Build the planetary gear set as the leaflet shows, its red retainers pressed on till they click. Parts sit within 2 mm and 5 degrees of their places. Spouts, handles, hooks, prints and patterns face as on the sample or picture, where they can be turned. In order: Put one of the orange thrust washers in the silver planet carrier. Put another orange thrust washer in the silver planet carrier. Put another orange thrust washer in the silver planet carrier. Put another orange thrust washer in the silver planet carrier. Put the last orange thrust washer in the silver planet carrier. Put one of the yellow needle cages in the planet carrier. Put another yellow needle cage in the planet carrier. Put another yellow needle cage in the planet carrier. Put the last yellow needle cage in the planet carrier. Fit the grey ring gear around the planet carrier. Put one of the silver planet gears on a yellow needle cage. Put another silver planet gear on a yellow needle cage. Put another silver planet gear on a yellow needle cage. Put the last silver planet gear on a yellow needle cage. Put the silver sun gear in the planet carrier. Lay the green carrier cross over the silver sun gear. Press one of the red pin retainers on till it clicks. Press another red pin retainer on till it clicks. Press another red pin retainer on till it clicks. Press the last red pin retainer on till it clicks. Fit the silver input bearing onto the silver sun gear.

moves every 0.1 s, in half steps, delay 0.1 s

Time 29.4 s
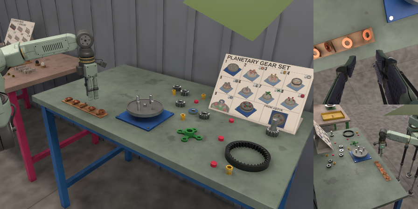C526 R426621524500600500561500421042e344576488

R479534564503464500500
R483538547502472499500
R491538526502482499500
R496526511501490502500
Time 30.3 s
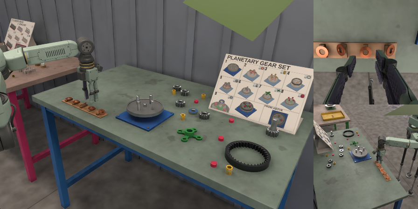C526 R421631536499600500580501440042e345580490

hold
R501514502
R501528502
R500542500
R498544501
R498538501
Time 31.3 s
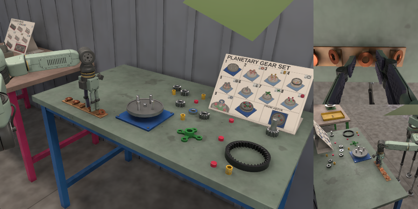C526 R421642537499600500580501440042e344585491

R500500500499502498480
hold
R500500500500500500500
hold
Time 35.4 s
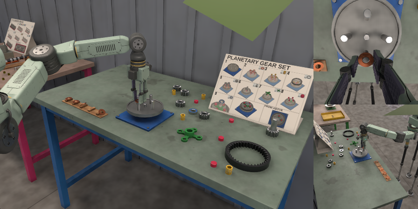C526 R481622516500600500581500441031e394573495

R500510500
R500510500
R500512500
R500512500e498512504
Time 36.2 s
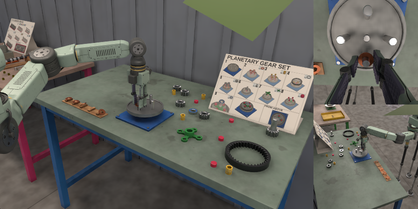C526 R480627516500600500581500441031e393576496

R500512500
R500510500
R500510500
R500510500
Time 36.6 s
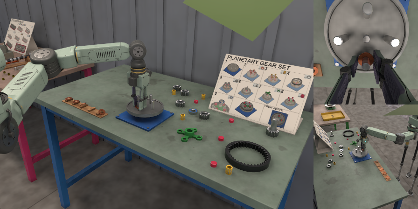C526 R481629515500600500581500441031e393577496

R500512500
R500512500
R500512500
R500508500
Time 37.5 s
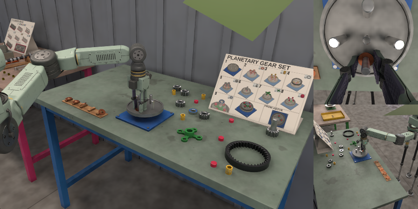C526 R481632515500600500581500441032e393579497

hold
hold
hold
hold
R500482500
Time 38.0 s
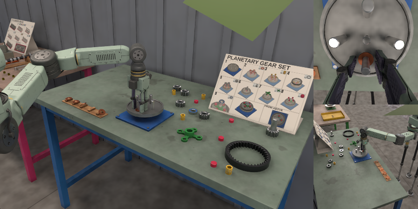C526 R481632515500600500581500441041e393579497

R500458500
R496432501
R485420508
R455438521
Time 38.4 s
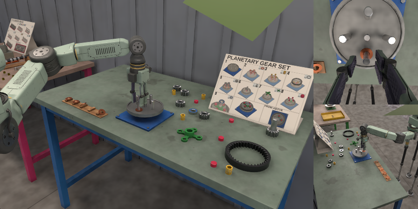C526 R480622516500600500581500441041e393575496

R424468538500502500500
R405494546
R401506548
R402514546
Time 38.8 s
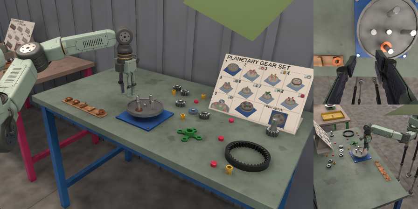C526 R464616523500600500580500441041e382571495

R405518544
R402520546
R402520546
R406518545
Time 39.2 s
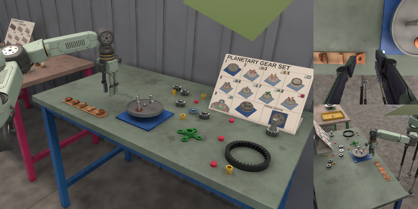C526 R443620533500600500580500441041e365574494

R405518546498502501500
R405518546
R402518546
R404520545501500502500
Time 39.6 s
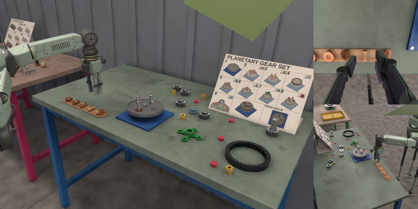C526 R423624543500600499580499440041e352577492

R404522545
R412526543
R423530536
R443538526
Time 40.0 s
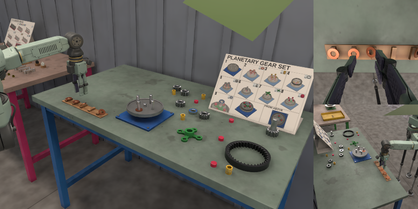C526 R403629552500600500580500440041e342580489

R469538514500502500500
R490524506
R498512501
hold
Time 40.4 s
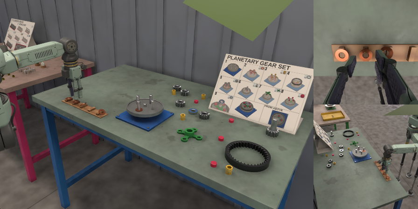C526 R397635555500600500579500439041e338584488

hold
hold
R500514500
R500528500
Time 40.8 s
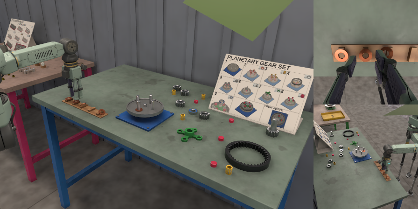C526 R398636555500600500579500439041e338584488

R498532501e493524501
R498526501
R500516500
hold
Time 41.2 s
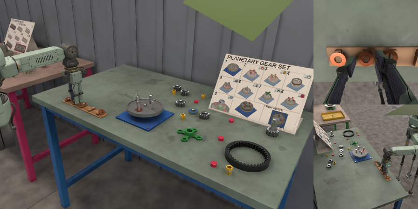C526 R397642555500600500579500439041e337588488

hold
R500500500500498500481
hold
hold
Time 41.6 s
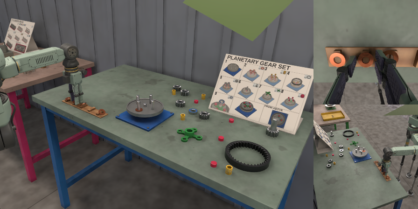C526 R397642555500600500580500440038e337588488

hold
hold
hold
hold
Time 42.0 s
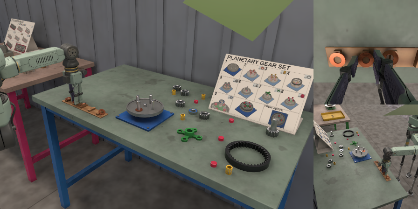C526 R397642555500600500580500440032e337588488

hold
R502480499
R506462498
R529448491
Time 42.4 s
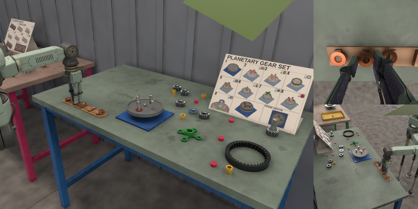C526 R398639555500600500580500440031e337588488

R555446481
R577454475
R588464470
R594472468
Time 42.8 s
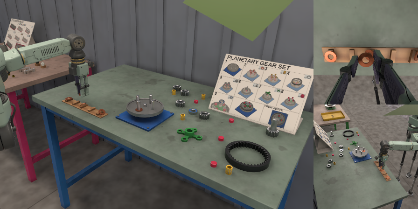C526 R410629551500600500580500440031e343582490

R597476465
R596480466
R595480469
R597480468
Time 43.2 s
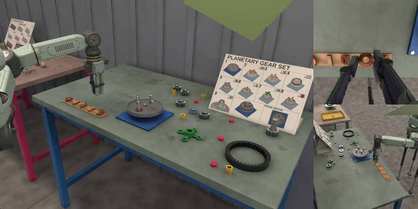C526 R430624544500600500580500440031e355578494

R596480466
R594480468
R594480468
R596480466
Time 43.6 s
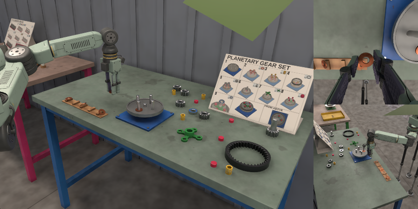C526 R451620537499600500580500440031e370575496

R598480467
R597480468
R594484468
R593490469
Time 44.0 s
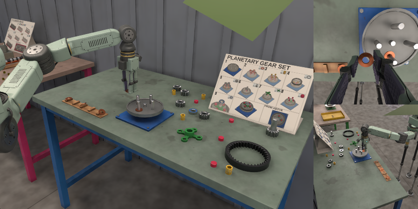C526 R471616530500600499580500440031e388573496

R584500471
R559514480
R533526489
R511524498
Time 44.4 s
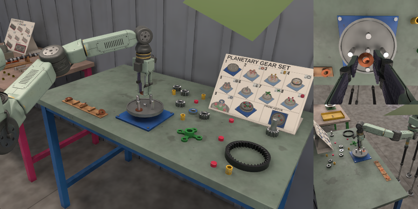C526 R486617525499600500580500440031e403573493

R502516499
hold
R500502500
hold
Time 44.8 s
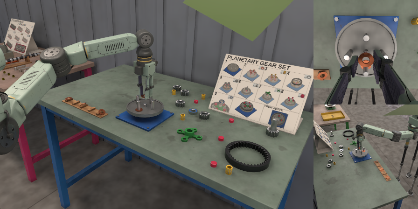C526 R487620524500600500580500440031e404575494

hold
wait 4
R500502500
R500504500
R500508500
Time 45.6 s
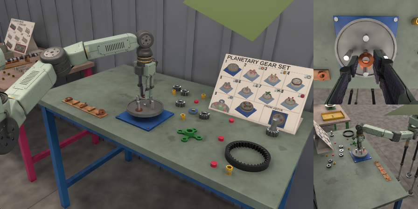C526 R487620524500600500580500440031e404575494

R500510500
R500512500
R500512500
R500512500
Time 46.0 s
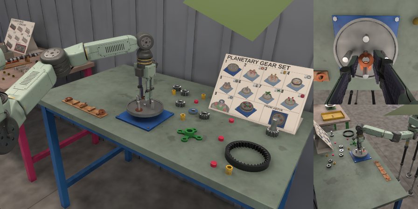C526 R487622524500600500580500440031e404576494

R500510500
R500510500
R500510500
R500510500
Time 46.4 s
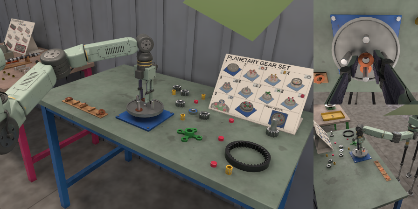C526 R487625524500600500580500440031e403577494

R500512500
R500512500
R500512500
R498510501
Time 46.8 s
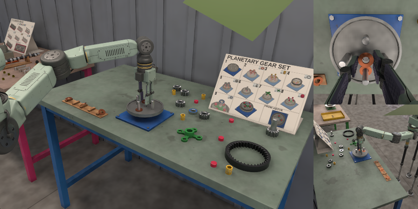C526 R487627524500600500580500440031e403578495

R498510501
R500510500
R500512500
R500512500
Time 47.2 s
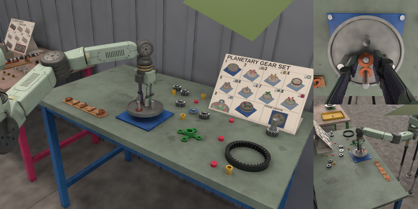C526 R487629524500600500580500440031e402579495

R500512500
R500510500
R500510500
R500508500
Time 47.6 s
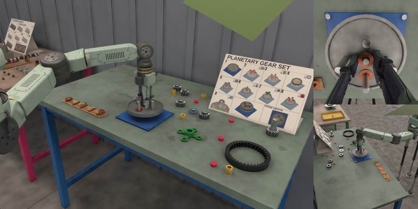C526 R487632524500600500580500440031e402580496

hold
hold
R500502500501500502510
R502502499501500502504
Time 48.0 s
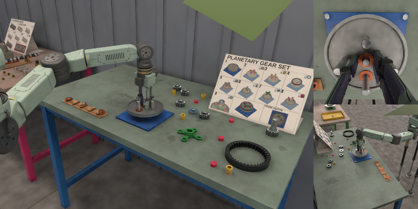C526 R487632524500600500580500440032e402581496

hold
hold
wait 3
R502482499
R502460499
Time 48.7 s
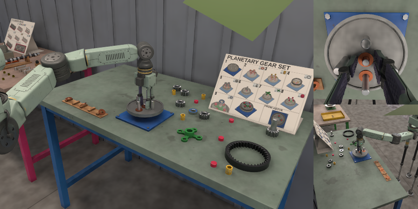C526 R487632524499600500580501440036e403580495

R500430500
R494416502500500500506
R470424511
R442444522
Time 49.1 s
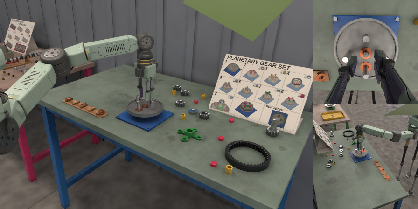C526 R487620524499600500580501440037e404575493

R417472533
R407496537
R401512539
R403518538
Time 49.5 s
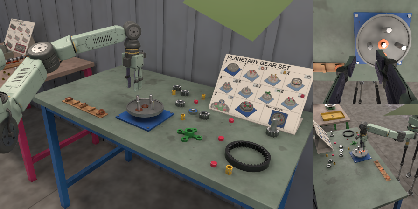C526 R471612530499600501580501440042e391571495

R400520540
R403518538
R403520538e428520500
R401520539
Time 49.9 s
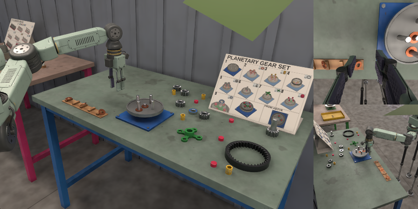C526 R451616538500600501580501440042e373573495

R401518539
R400518538
R403518538
R401520539
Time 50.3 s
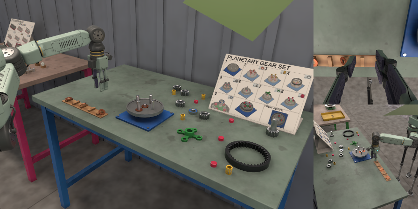C526 R430620546500600500580500440042e358576494

R403520538
R401520539
R404518536500502500500
R403522538
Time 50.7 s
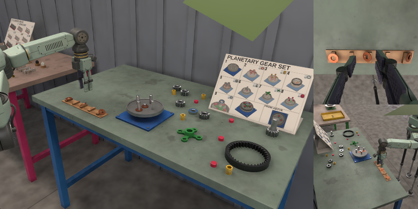C526 R409624555500600500580500440042e347579491

R408528535
R421532532
R445536522
R468536512
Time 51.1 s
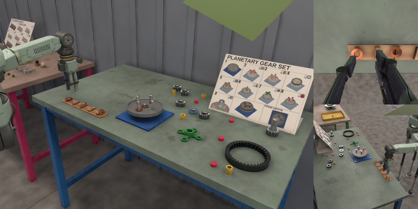C526 R390630562500600500579500439042e339583488

R488526505
R498512501
hold
hold
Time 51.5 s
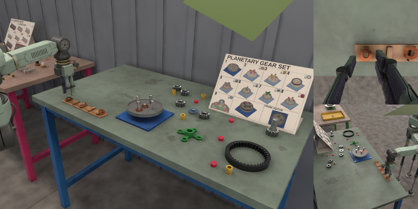C526 R385635564500600500579500439042e338586488

hold
R499514498
R499528498
R498532501
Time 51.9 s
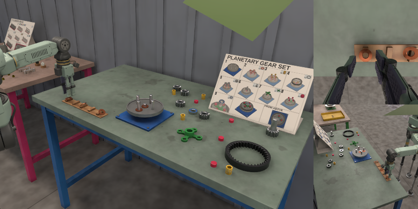C526 R385636564500600500579501439042e337586488

R500526503
R500514500
hold
hold
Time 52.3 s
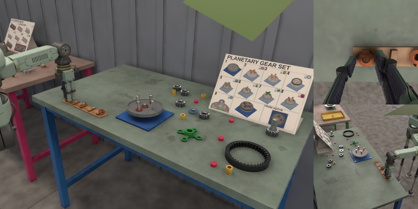C526 R385642564499600500579501439042e337589488

R500500500500498500480
hold
R500500500500500500500
hold
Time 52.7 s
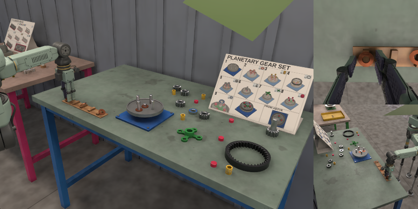C526 R385642564499600500580501440038e336589488

hold
hold
hold
hold
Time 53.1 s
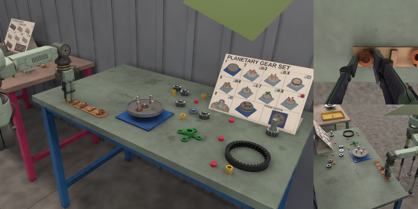C526 R385642564499600500580501439032e336589488

R503480500
R509460498
R533446489500502500500
R562448483500504500500
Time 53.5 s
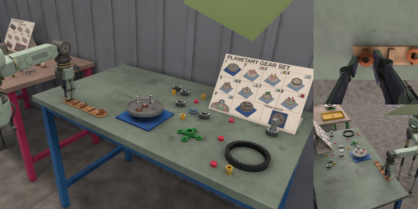C526 R386638564500600500580500439032e337587488

R586456477500506500500
R598466472
R601476470500504500500
R604480470500504500500
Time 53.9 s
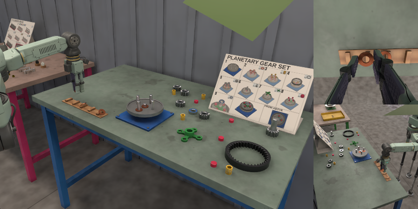C526 R402629559500600500578501437032e345582491

R602482471500504500500
R602482471500506500500
R602482471
R604482470499504498500
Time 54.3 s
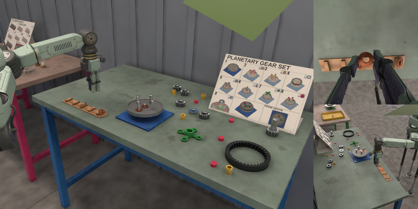C526 R424624553499600501575501434032e357579494

R602482471499506498500
R604482470
R604482470502504499500
R602482471502504499500
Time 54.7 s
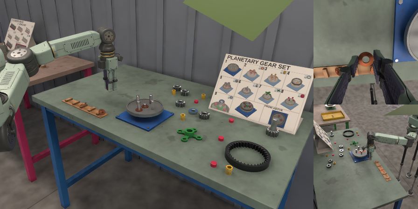C526 R446620546499600500573500432032e373577497

R602480471500506500500
R602482471500506500500
R602484471
R600486471502504499500
